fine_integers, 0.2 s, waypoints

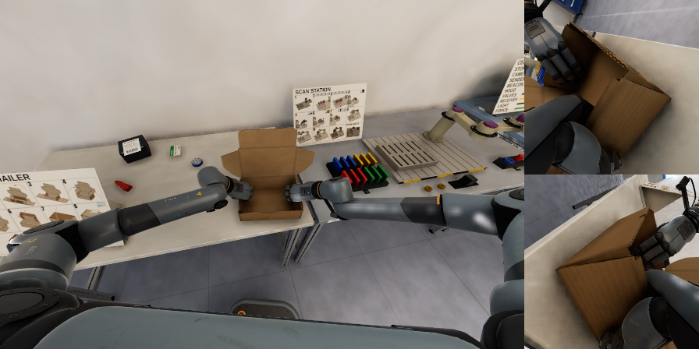R 553 -112 34, 56 3 -83, -11 99 -4, 14, tips 15 34 123, 25 64 123, 6 63 122, -14 63 120. L 529 123 30, 37 18 -91, -11 98 15, 4, tips 15 -41 122, 25 -63 123, 6 -61 121, -14 -61 120. Base. Head 4 50. Camera 126 5 665, 65 4 -76, 6 -100 0
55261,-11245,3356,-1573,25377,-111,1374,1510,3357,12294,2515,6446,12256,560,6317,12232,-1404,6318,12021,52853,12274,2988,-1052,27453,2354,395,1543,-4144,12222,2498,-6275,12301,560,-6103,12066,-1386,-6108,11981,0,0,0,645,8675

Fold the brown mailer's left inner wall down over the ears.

55384,-11057,3539,-1376,24336,686,0,1595,4229,12005,2492,6299,12252,560,6202,12244,-1387,6326,12018,52626,12082,2252,-1041,27511,2254,0,2285,-6857,10913,2495,-5724,12151,560,-5532,11944,-1429,-6116,11994,1,-2,-9,636,8676
